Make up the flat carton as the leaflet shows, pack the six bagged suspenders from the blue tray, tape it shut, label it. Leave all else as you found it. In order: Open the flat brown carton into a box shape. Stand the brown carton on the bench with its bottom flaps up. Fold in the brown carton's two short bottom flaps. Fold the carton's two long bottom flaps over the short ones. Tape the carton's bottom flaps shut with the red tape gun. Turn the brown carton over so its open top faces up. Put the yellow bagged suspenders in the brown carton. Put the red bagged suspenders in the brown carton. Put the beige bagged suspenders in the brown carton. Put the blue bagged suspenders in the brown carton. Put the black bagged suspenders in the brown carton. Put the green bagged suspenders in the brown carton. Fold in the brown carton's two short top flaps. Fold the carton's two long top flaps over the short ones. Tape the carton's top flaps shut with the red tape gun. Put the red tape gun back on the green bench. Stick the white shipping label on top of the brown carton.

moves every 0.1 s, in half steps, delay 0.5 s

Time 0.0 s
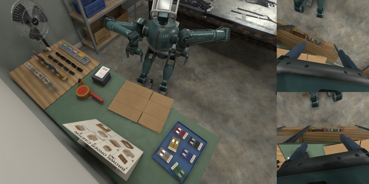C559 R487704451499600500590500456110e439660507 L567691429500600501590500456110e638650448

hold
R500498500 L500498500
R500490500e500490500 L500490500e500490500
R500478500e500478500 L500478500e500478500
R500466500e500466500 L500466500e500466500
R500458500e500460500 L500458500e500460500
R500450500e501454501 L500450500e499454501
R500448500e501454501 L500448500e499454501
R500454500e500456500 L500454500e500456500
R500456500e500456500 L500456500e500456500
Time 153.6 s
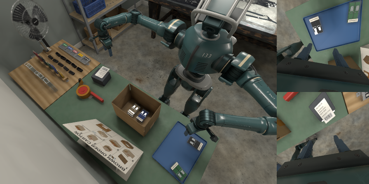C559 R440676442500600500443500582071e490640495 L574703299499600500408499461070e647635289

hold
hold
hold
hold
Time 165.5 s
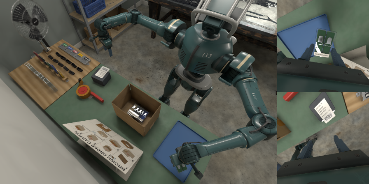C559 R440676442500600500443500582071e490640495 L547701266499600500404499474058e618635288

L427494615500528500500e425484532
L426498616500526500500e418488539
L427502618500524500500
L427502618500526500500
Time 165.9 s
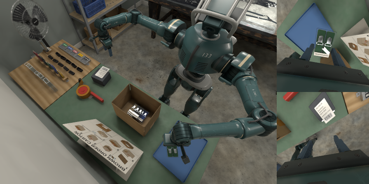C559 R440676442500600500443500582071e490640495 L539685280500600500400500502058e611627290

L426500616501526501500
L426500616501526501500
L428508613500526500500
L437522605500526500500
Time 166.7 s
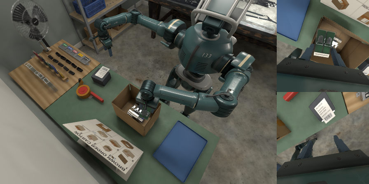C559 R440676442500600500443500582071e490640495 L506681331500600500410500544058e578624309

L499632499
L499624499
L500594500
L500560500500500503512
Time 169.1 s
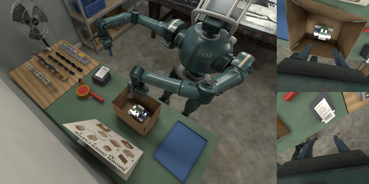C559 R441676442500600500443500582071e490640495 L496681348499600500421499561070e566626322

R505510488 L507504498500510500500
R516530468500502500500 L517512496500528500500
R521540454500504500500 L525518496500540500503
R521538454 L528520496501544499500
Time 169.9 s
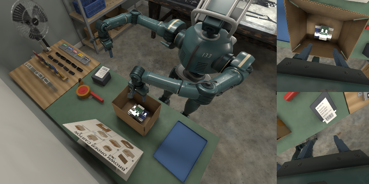C559 R441677441500600500443500582071e489640495 L497681348500600500424500565070e567626321

R500500500
hold
hold
B500501505
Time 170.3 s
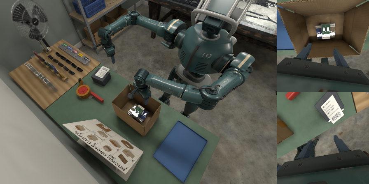C559 R445684432500600500444500583071e488641493 L502685347500600500445500583073e570627317

B499503517
B499506534
B499509551
B498511562
B497512567
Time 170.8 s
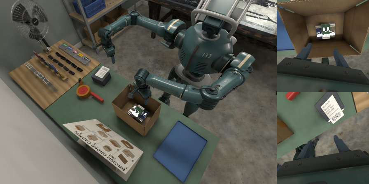C559 R445684432500600500444500583071e488641493 L502685347500600500445500583073e570627317

B498511565
B498510558
B499508545
B499505529
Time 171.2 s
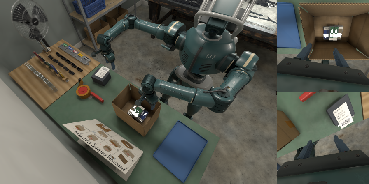C559 R445684418500600500437500578071e483641481 L510685337500600500438500578073e580627313

hold
hold
hold
hold
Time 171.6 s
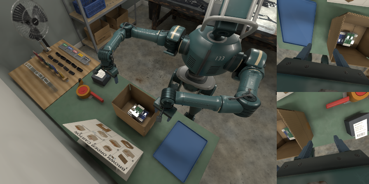C559 R453684383500600500423500564071e477641456 L532685317500600500423500564073e603627309

hold
R500528503 L499528499
R499556507500502500500 L496558502
R497572506 L496574502
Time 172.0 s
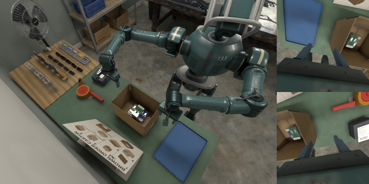C559 R454684378500600500421500561071e476641449 L536685315500600500421500561073e610627308

R499568501 L499568499
R500544500 L501542499
L500516500
hold
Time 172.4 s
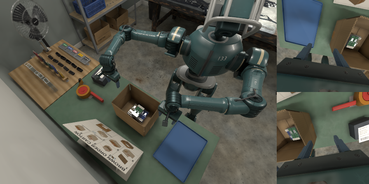C559 R454688378500600500421500561071e476641449 L536689315500600500421500561073e610628308

hold
hold
hold
hold
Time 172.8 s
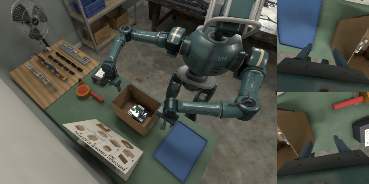C559 R454699379500600500421500562071e476643450 L535700315500600500421500561073e609635308

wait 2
R522494482 L478494518
R547490464 L455490537
R559500454 L443500548
R556518457 L444516543
R552538461 L448536542
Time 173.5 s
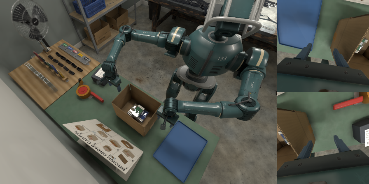C559 R454699379500600500421500562071e476643450 L535700315500600500421500561073e609635308

R547554464500498497503 L454554539
R536566473 L463566531
R526572480499500499497 L473570524503502503496
R512570490e496506483 L486568512
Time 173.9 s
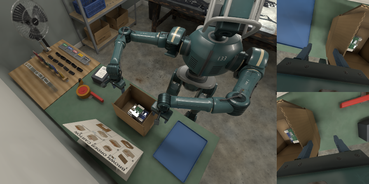C559 R463699372499600500421499562070e475643446 L527699322501600500421501561072e601635313

R499560501500500500486e500508489 L503560500501500501487
R493542505e500508497 L507544495500500500500
R489526509501500499482 L511528491499500499482
R489516509 L509518490
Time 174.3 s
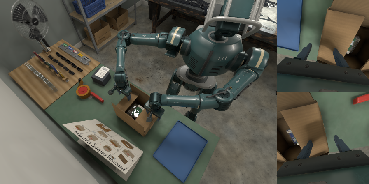C559 R471709365500600500421499561072e474645440 L518710328501600499421501561072e592642322

R488514510501500501481 L511514488499500499482
R489512509 L511512488
R489512509501500501481 L509512490499500499482
R488510508 L509512490
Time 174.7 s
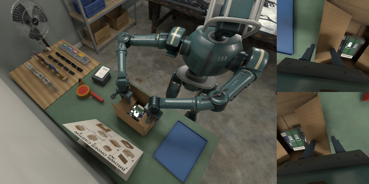C559 R472719365500600500421500561055e474647438 L518720329499600501421499561054e591648323

R492508506501500501490 L507508493500502500488
R493508505 L504508496501502499500
R496506502500502500497 L501506499
hold
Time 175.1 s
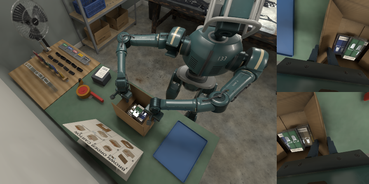C559 R470722366500600500421501561025e474647438 L519722328499600500421499561025e592649322

R499506501500500500540 L501506499500500500540
R499506501500500500540 L501506499500500500540
R499506501500500500540 L501506499500500497540
R496502502500500500540 L503504497500500497540
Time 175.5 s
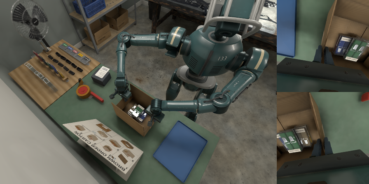C559 R469722367500600500421500561009e474647439 L521723327499600500421499561010e593650321

R496502502501500501532
L503504497
hold
R499502501
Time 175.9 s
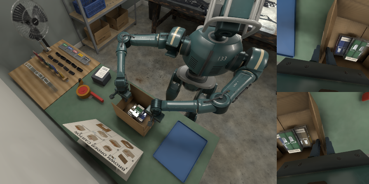C559 R469723367500600500421500561023e474648439 L521723327499600500421499561024e593650321

R500494500 L500496500
R503460497 L496460504
R508420491500500500496 L492418509500500500496
R509400481498500496500 L491398516502502504500
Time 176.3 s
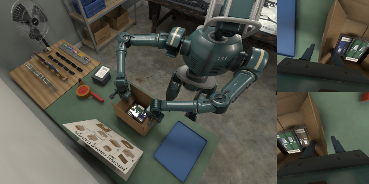C559 R469723367500600500421500561054e474648439 L521723327500600500421500561056e593650321

R504402469495500493485 L490404523505502507485
R496410448491500486500 L492412533510500512500
R489418433486500482484 L493418543515500516484
R487424423484500479500e496482448 L495422553516500521500
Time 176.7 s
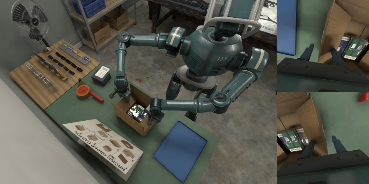C559 R469717366500600500421500561060e474647439 L520718327500600500421500561060e593648321

R487430420482500478485e497480441 L494430560518500522485
R492446414481500477500 L494448568519500523500
R495466408482500475487 L493468578519500523487
R500490400482500475500 L492490588519500523500
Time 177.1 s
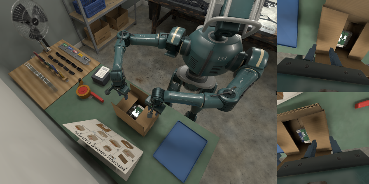C559 R469697358507600495421508561039e473644437 L518698333493600505421491561039e594638319

R504510395481500477489 L493510597519500523489
R508528399482502478500 L493526597518500522500
R510542412485502481500 L491542587516500521500
R512566443490500488500 L487566556510500512500
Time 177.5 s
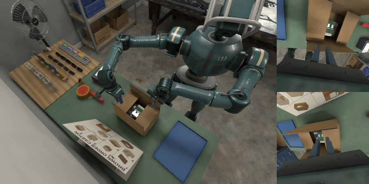C559 R467684341523596482424529559015e473640425 L517685346477596518424471559015e600633314

R513582474 L486580528506500505500
R508560494497502500500 L489556509
hold
L501500499499500501500
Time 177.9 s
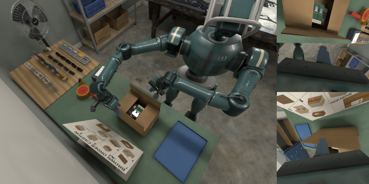C559 R468685322537589472430546554000e475643407 L516686363463589528430454554000e601637313

R500500500
hold
hold
hold
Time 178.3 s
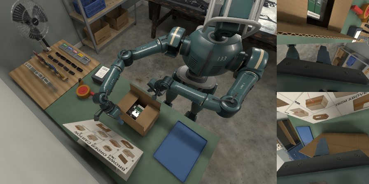C559 R470699315542585468433553552000e477650401 L513699371458585533433447552000e599646314

R516482521 L484484479
R531468540 L469470460
R539470555499500499500 L460472449501500501500
R542486558497500494500 L458486448504502504500
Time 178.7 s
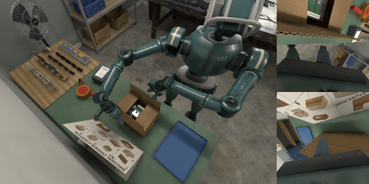C559 R470699315541585467433553552000e477650401 L513700371458585533433447552000e599646314

R542504558491500486500 L457504444510500512500
R539518555486498479500 L458516442515500519500
R536536555486498479500 L464532442514498521500
R530550550489498482500 L468546446511498518500
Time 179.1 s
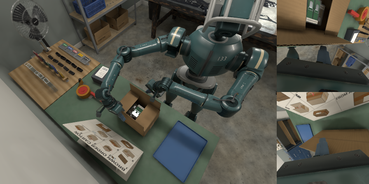C559 R473696318541585467433553552000e475649407 L510696367458585532433447552000e599645315

R524562541495498487500 L477560454506498511500
R516564533 L483564463503498506500
R509546522501498499500 L490544475
R503524511
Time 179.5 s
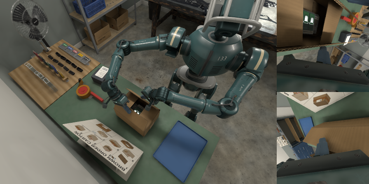C559 R482696331549578460438563547000e473650424 L501697355451577540439437548000e599651315

L500506492
L500506494
R497502500e498494493 L501500496
R493480490e496488483 L507478507497498497500
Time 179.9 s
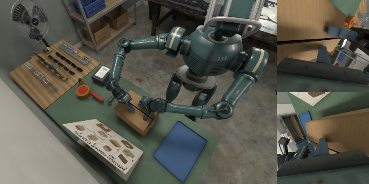C559 R487705337554572456443569544000e474654433 L497706349446571544444430544000e600662317

R483454477504500504500 L514452521496498496500
R473444459509500511500 L523444537491500489500
R468446449513500515500 L530446550486500482500
R464444445515500519500 L534444555484500479500
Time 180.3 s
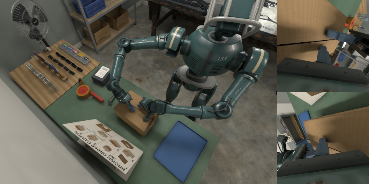C559 R487707339554572457443570544000e474654434 L496708348445571544444430544000e600663317

R460442455517498523510 L533438550482502481513
R443466494508484529509 L524444527484512496500
R425498537501468534516 L509456502486520515524
R411518565500460535500 L499468483487526526500
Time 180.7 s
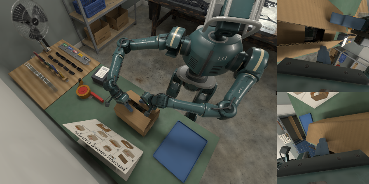C559 R484698333551576460440565547000e473651429 L500699353449576540440435546000e601657315

R410522569501456534513 L498470476486526528520
R411524570503454532500 L499476472484526529500
R411524570504452534508 L500478470484526529518
R410524572506452532500 L500482467483524528500
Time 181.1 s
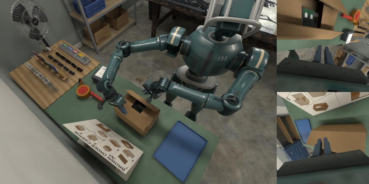C559 R473689328539587470426549546008e473646416 L505687360456583533439445557016e598642315

R411526570508452529509 L500486467481524529518
R411528570510452528500 L500490465481524529500
R412528569513450528509 L498494463480522528518
R412530572515450525500e499496507 L500498465480520528500
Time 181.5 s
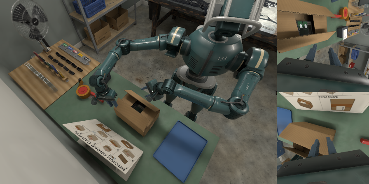C559 R455694343524595481406528519029e473645420 L505681355445577533463442572044e603642311

R412530572517450523508 L501500466477520528518
R414532570518450522500 L501504463477520528500
R418538569519450520500 L500508465476520529517
R421546569523450519500 L500516465473520532500
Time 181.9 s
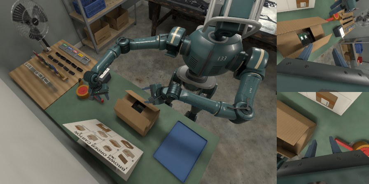C559 R436699358508599493401507486046e473645424 L505678348436569534488448584071e609645307

R426552565525452517500 L501520463469520534500
R450566549526452516500 L500530465465520538500
R474574531525456515500 L499536469462520538500
R492552514516472509500 L499526483474514525500
